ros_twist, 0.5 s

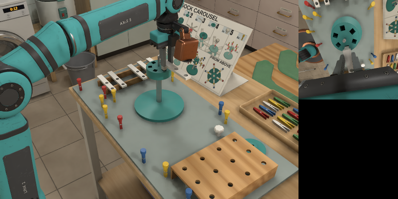R 602 280 246, 0 0 -100, 94 34 0, 22. Camera 297 -625 807, 20 77 -61, 96 -27 -3

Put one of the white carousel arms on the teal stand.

twist: {linear: {x: 0.000, y: 0.001, z: -0.046}, angular: {x: 0.00, y: 0.00, z: 0.00}}
gripper: {position: 0.000}
